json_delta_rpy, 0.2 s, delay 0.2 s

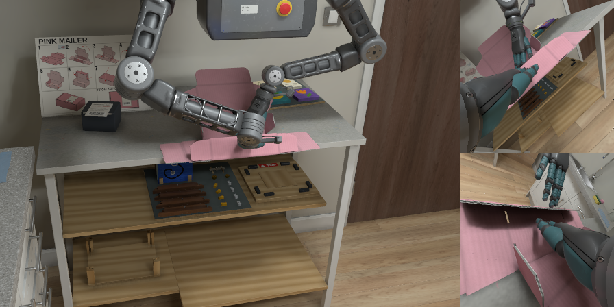R 97 -66 910, 24 -5 -97, -61 77 -19, 29, tips 55 104 74, 27 143 97, 0 151 103, -18 146 97. L -125 24 918, 9 -2 -100, -97 24 -9, 30, tips 56 -104 74, 27 -144 97, 4 -155 100, -18 -144 99. Base. Camera -1503 495 1732, 85 -25 -47, -26 -96 4

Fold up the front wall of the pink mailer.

{"right": {"grip": 0.14, "middle": {"middle_x": 2.8, "middle_y": 0.0, "middle_z": -0.6}}, "left": {"position": {"x": -27.5, "y": 26.6, "z": 2.1}, "rotation": {"roll": 0.8, "pitch": 1.5, "yaw": -6.6}, "grip": 0.34, "middle": {"middle_x": -0.2, "middle_y": -0.8, "middle_z": -0.9}, "ring": {"ring_x": 0.1, "ring_y": 0.9, "ring_z": 1.0}}}
